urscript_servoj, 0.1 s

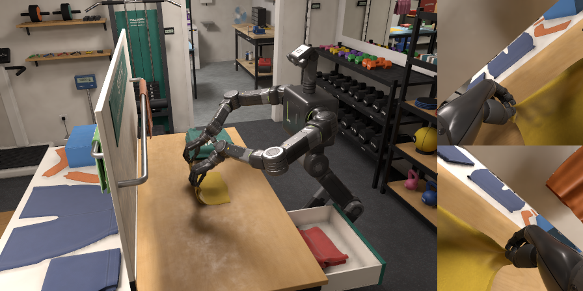R joints 78 37 -93 95 33 -62 76, 588 -147 912, 17 -1 -99, 99 -1 17, 0, tips 15 48 123, 21 62 125, 4 60 125, -12 55 120, -27 59 109. L joints 78 29 -92 91 32 -64 77, 593 88 915, 17 0 -99, -98 2 -17, 1, tips 15 -43 124, 22 -59 126, 4 -59 125, -12 -50 119, -28 -56 109. Torso joints 327. Base. Camera 780 1541 1837, -18 -88 -44, -98 22 -3
servoj([1.3628, 0.6465, -1.6280, 1.6590, 0.5676, -1.0747, 1.3268]) # right
rq_move(255) # right
set_thumb([0.015, 0.048, 0.123]) # right
set_index([0.021, 0.062, 0.125]) # right
set_middle([0.004, 0.060, 0.125]) # right
set_ring([-0.012, 0.055, 0.120]) # right
set_little([-0.027, 0.059, 0.109]) # right
servoj([1.3586, 0.5015, -1.6137, 1.5899, 0.5574, -1.1234, 1.3399]) # left
rq_move(253) # left
set_thumb([0.015, -0.043, 0.124]) # left
set_index([0.022, -0.059, 0.126]) # left
set_middle([0.004, -0.059, 0.125]) # left
set_ring([-0.012, -0.050, 0.119]) # left
set_little([-0.028, -0.056, 0.109]) # left
set_torso([0.327])
set_base([0.000, 0.000, 0.0000])

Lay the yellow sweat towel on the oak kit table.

servoj([1.3350, 0.6141, -1.6344, 1.5688, 0.5441, -1.0092, 1.3185]) # right
set_thumb([0.020, 0.075, 0.107]) # right
set_index([0.020, 0.044, 0.118]) # right
set_middle([0.004, 0.053, 0.122]) # right
set_ring([-0.012, 0.056, 0.120]) # right
set_little([-0.027, 0.059, 0.110]) # right
servoj([1.3313, 0.4699, -1.6201, 1.4954, 0.5375, -1.0561, 1.3289]) # left
rq_move(254) # left
set_thumb([0.019, -0.074, 0.107]) # left
set_index([0.020, -0.039, 0.117]) # left
set_middle([0.004, -0.051, 0.121]) # left
set_ring([-0.012, -0.050, 0.120]) # left
set_little([-0.028, -0.055, 0.109]) # left
set_base([0.000, 0.000, -0.0001])
